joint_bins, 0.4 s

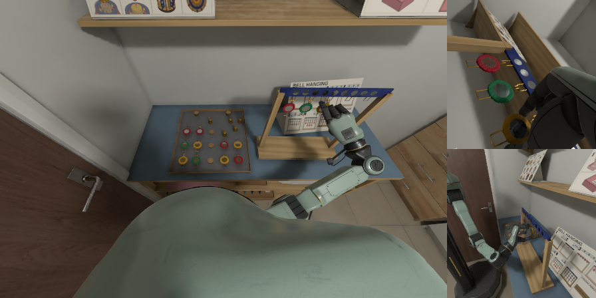R joints 83 36 71 113 -86 -118, 407 -573 1118, 96 -26 -8, 23 62 75, 32, tips 19 20 149, 19 89 150, 8 54 76, -14 51 68. Torso joints 583. Base. Camera 96 -23 1550, 51 -18 -84, -33 -94 0

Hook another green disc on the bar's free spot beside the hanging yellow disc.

128 128 128 128 128 128 101 128 123 128 128 135 128 128 128 136 128 127 136 128 128 128 128
